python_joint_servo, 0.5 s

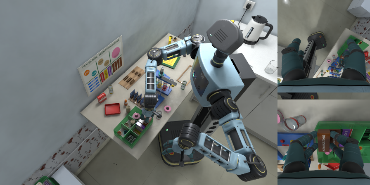R joints 78 -1 -93 80 -101 86 -145, 412 91 97, 0 -2 -100, 69 72 -1, 29, tips 19 -22 131, 19 23 131, -19 23 131, -19 -23 131. L joints 115 96 -87 123 -76 115 10, 322 400 319, 0 -1 -100, 94 -34 0, 112, tips 19 66 131, 19 -66 131, -19 -66 131, -19 66 131. Torso joints 821. Base. Camera 548 645 1190, -7 -57 -82, -99 11 1
right.servo_j([1.368, -0.023, -1.620, 1.388, -1.770, 1.509, -2.523])
right.gripper.move(0.029)
right.move_thumb(0.019, -0.022, 0.131)
right.move_index(0.019, 0.023, 0.131)
right.move_middle(-0.019, 0.023, 0.131)
right.move_ring(-0.019, -0.023, 0.131)
left.servo_j([2.007, 1.672, -1.511, 2.140, -1.318, 2.003, 0.173])
left.gripper.move(0.112)
left.move_thumb(0.019, 0.066, 0.131)
left.move_index(0.019, -0.066, 0.131)
left.move_middle(-0.019, -0.066, 0.131)
left.move_ring(-0.019, 0.066, 0.131)
torso.move(0.821)
base.move(0.000, 0.000, 0.000)

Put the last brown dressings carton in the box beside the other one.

right.servo_j([1.369, -0.020, -1.619, 1.392, -1.770, 1.510, -2.522])
right.gripper.move(0.037)
right.move_thumb(0.019, -0.026, 0.131)
right.move_index(0.019, 0.026, 0.131)
right.move_middle(-0.019, 0.026, 0.131)
right.move_ring(-0.019, -0.026, 0.131)
